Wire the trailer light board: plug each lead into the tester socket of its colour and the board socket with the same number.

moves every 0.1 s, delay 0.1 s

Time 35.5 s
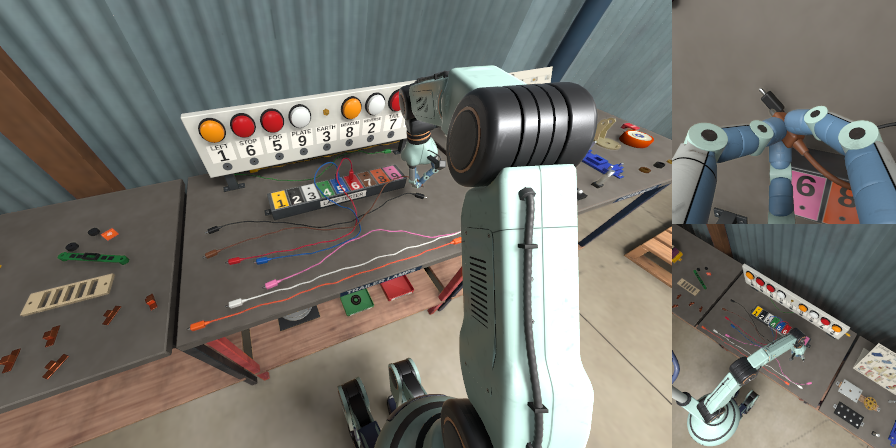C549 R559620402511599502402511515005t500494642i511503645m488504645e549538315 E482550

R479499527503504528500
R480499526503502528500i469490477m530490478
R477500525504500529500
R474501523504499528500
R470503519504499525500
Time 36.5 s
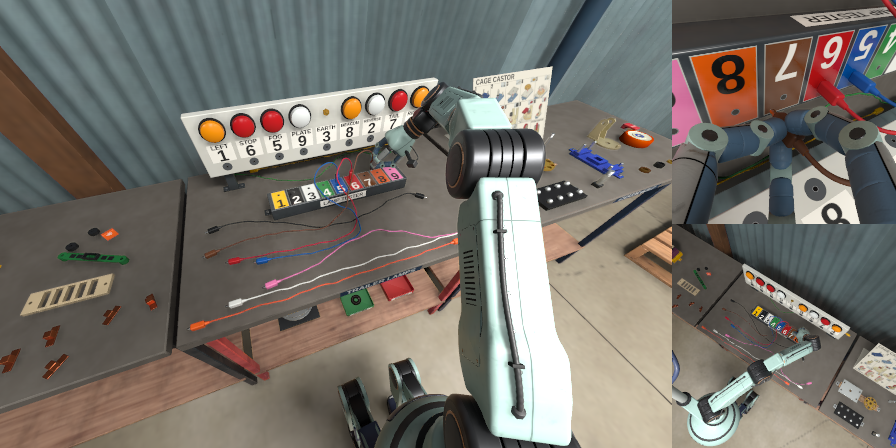C549 R527620418440580510421439512004t500494643i511503645m488504645e557555327 E482550

R490502499
R497502500500500501500i468490476
R500501500t500512492
Rm531490477
hold
hold
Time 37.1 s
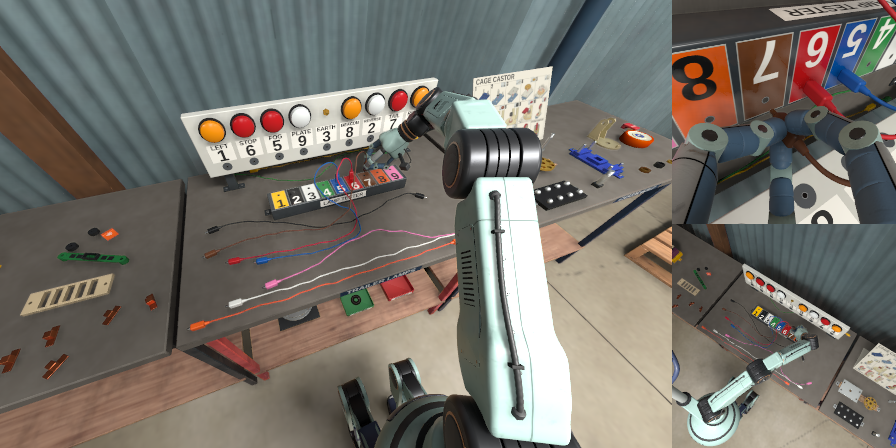C549 R525621418439578510423438513004t500494643i511503645m488504645e556555327 E482550

R500503500499500501500
R500506500499500503500t500512493
R500508500499500504500
R501507500499500503500
R501506500500500502500
R500506500m532490477
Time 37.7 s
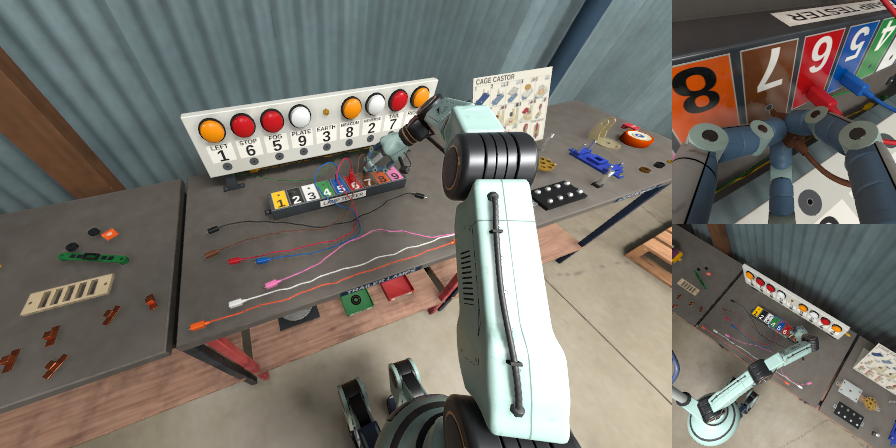C549 R525624418435576509425435514005t500494643i511503645m488504645e557558329 E482550

R500507500
R500507500t500511493i468491476m531490477
R499509500i468491477m530490478
R499510500
R499511500m531490478
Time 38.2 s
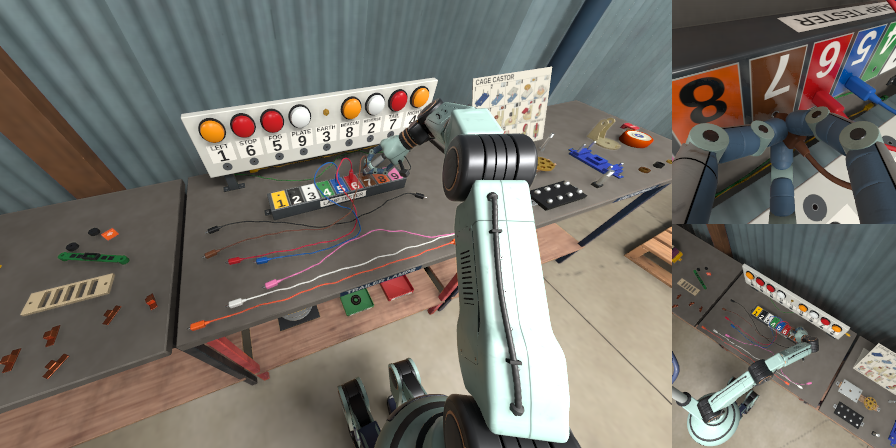C549 R525626418435575509426434513004t500495642i511504645m488505645e557558329 E482550

R499512501t500509494
R498510501
Rt500508495i468489476
Rt500512492i472485478m528484479
hold
